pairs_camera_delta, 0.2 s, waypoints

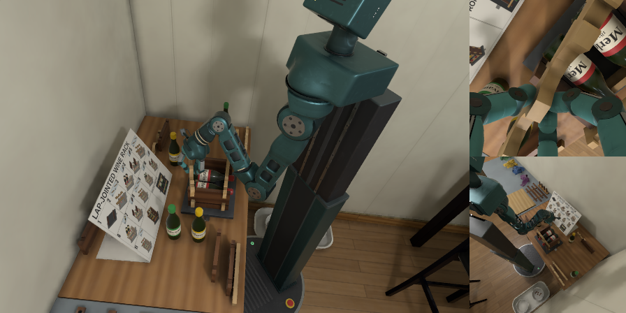R -156 51 1081, -17 71 68, 98 3 21, 7, tips 0 -21 153, 6 3 148, -6 4 148. Base. Camera 1026, 10 -70 -71

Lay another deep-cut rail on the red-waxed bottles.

position x=+11 y=-13 z=+52 rotation rx=-0.1 ry=+8.0 rz=+5.5 grip=+8 thumb thumb_x=+0 thumb_y=+40 thumb_z=-30 index index_x=-10 index_y=-20 index_z=-12 middle middle_x=+12 middle_y=-22 middle_z=-16 | base forward=+0 left=+0 turn_left=+0.0
